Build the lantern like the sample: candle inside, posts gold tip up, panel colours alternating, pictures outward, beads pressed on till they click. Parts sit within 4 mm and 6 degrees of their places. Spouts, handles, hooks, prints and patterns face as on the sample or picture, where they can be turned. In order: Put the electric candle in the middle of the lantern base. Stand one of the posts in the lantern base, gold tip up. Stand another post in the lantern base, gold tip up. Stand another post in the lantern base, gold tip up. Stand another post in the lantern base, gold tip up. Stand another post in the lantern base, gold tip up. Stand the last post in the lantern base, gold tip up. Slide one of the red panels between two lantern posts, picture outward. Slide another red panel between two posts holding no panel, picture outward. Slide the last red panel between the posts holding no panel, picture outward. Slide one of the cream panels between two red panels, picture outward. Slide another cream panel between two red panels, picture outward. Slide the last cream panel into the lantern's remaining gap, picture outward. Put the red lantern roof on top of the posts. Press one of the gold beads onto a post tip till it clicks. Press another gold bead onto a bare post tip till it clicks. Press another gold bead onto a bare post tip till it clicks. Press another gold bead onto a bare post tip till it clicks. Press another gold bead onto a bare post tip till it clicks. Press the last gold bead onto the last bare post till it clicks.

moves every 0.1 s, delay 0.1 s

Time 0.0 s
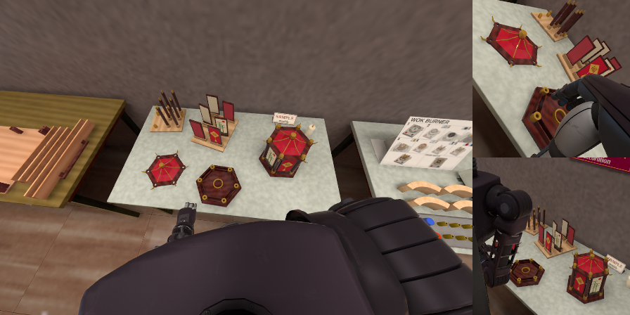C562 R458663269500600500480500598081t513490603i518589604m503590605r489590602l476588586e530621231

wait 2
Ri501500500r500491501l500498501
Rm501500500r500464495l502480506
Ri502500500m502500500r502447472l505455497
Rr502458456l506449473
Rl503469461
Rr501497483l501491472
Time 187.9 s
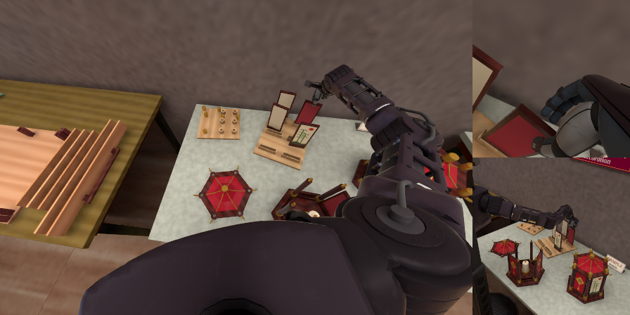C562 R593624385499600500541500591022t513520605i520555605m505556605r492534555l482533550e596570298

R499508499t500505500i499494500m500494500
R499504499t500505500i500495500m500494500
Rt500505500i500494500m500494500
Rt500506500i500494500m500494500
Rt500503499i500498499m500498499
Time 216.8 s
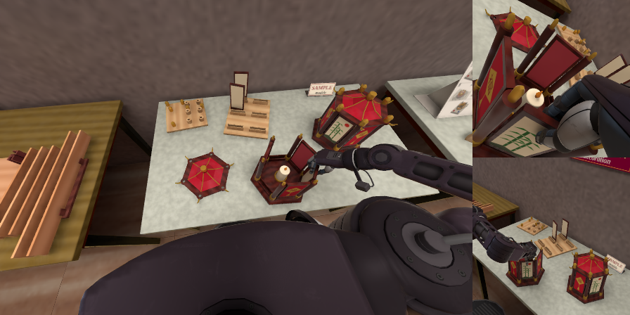C562 R575626305498600497419501558007t511527605i521545606m506548606r491535549l482534545e621546246

Rt501491499i499511499m500511499r500500501l500500501
Rt501487499i500517500m500515500r500499504l500498502
Rt501492500i500515499m500510501l500499503
Ri500508499m500505500r500500503l500499503
Rr500500502l501499502
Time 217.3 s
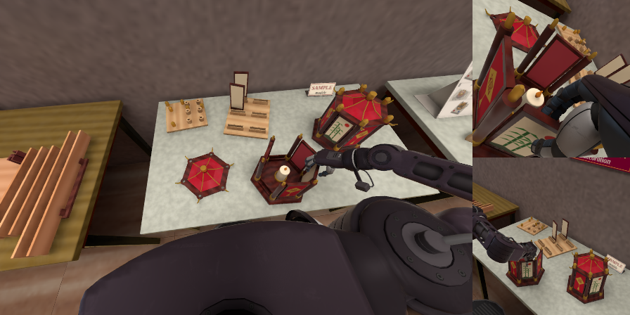C562 R575626305498600497419501558033t512516604i520561607m506562605r492534552l482533547e621546246

Rt500501500r500500502l500500501
Rl500500501
Rl500500501
Rr500499501
hold
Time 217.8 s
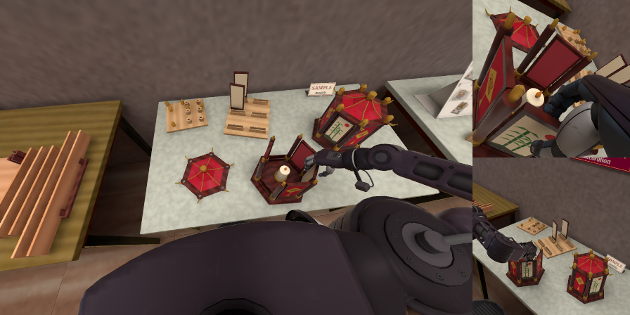C562 R575626305498600497419501558034t512516605i520563606m506563605r492535555l482533549e621546246

R499499500
R499498500
R498494500
R498489500
R498482500
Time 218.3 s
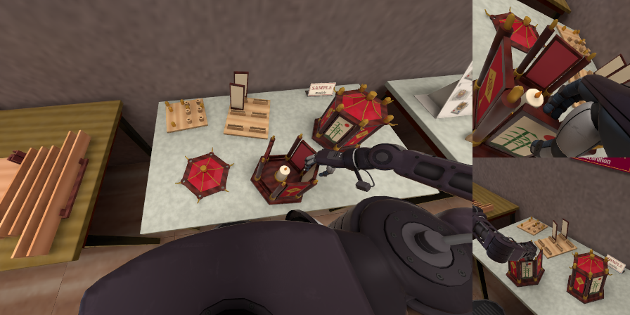C562 R575625305498600497419501558034t513516605i520563606m506563605r492534555l482532550e620546245

R499474500
R499470500e499499483
R499470500
R498474500
R499480500
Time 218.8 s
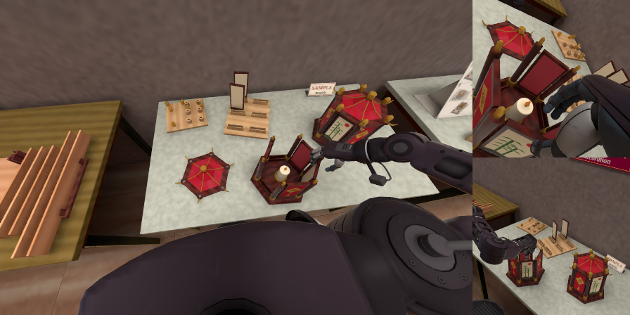C562 R575613305498600497419501558034t513516605i520563606m506563605r492534555l482532550e620544238

R499487501
R499492501
R498496501
hold
hold
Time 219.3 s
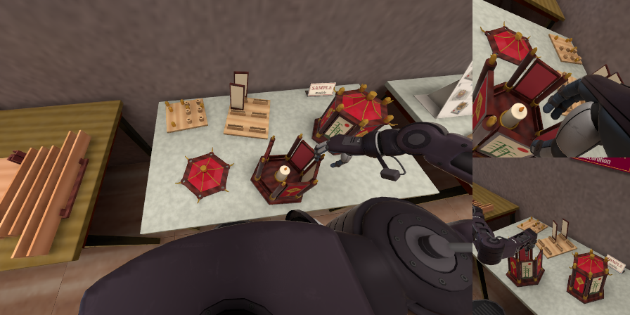C562 R575606305498600497419501558034t512516605i520563606m506563605r492534555l482532550e620544236

hold
B502500505
B508499518
B516498535
B523498550
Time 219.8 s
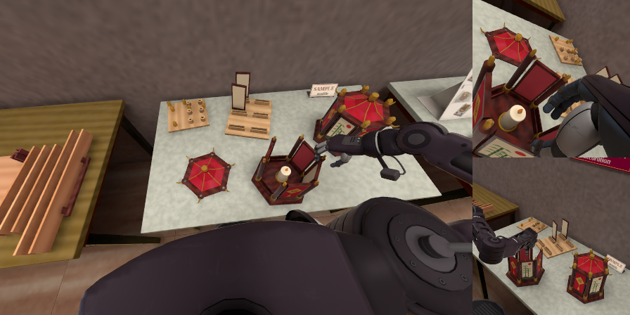C562 R575606305498600497419500558034t513516605i520563606m506563605r492534555l482532550e620544237

B527498559
B528498560
B524498552
B518498540
B510499523
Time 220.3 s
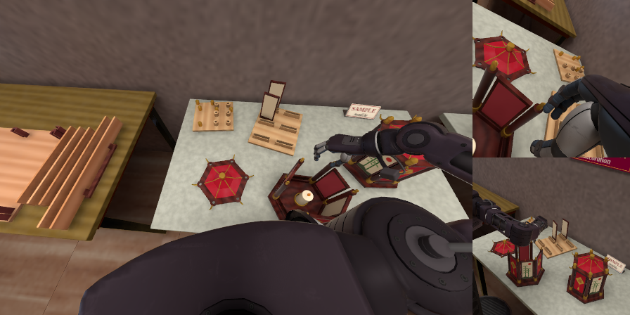C562 R575606304498600496419501558034t512516605i520563606m506563605r492534555l482532550e620543235

hold
hold
hold
hold
hold
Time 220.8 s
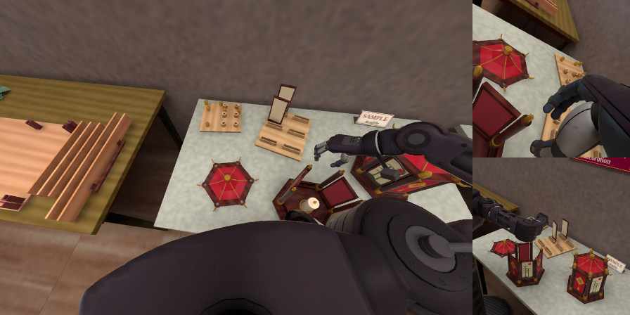C562 R575606305498600497419501558034t513516605i520563606m506563605r492534555l482532550e620544237

R497501508500503500500
R496501515500507500500
R494501526500513500500
R492502535500517499500
R490503541501519499500
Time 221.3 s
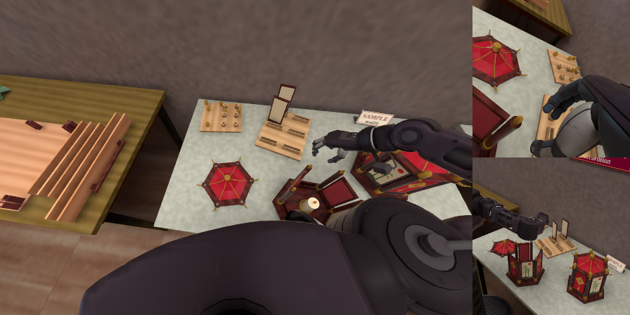C562 R574607310498600497425501566034t512516605i520563606m506563605r492534555l482532550e620544241

R490503543501520499500
R490502542501520500500
R490502542501521500500
R490502542501521499500
R491503543501521499500
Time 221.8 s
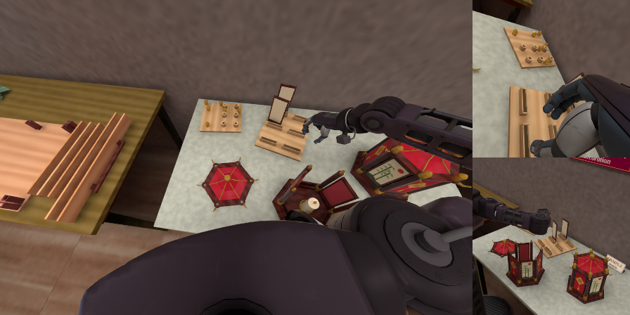C562 R570608331497600498452501587034t512516605i520563606m506563605r492534555l482532550e619546260

R491503543501520499500
R491503542501520499500
R491502542500521499500
R491502542500521499500e479504541
R491502542501521499500
